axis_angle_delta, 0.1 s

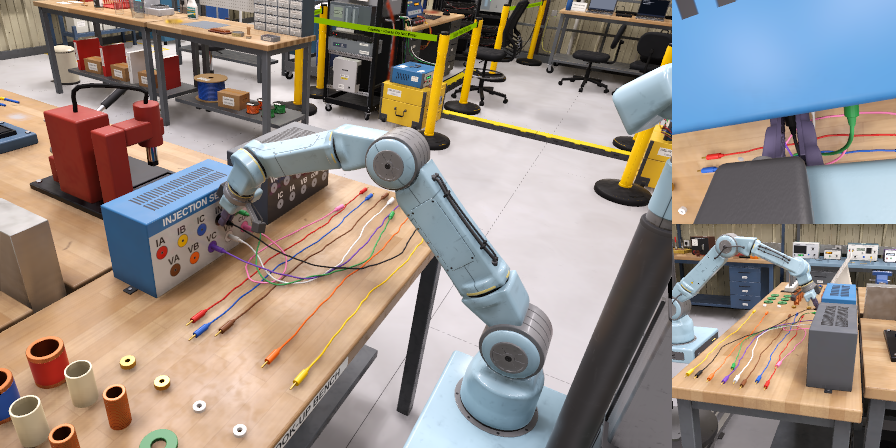R 749 20 996, 49 -1 -87, -2 -100 0, 11. Camera 37 811 1596, 40 -77 -50, -87 -49 6

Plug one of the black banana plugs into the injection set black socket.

position: -0.2 0.0 0.1; rotation: 0.97 -0.25 0.00 0.5; gripper: 2.2
